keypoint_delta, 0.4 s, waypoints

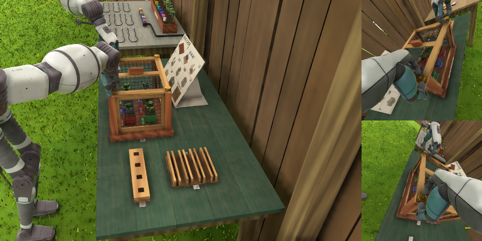R -272 687 1161, 0 100 1, 2 -1 100, 17, tips 24 31 133, 26 84 135, 9 54 92. L -345 686 1510, -1 100 0, -83 -1 56, 18, tips 24 -31 133, 25 -84 135, 9 -55 93. Base. Camera 939, 2 58 82, 100 -3 0

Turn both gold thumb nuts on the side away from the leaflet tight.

R499499505525501504471500493t500499500i500500500m500500500 L497500501501501479505500520t500500500i500501500m500500500 B500500500
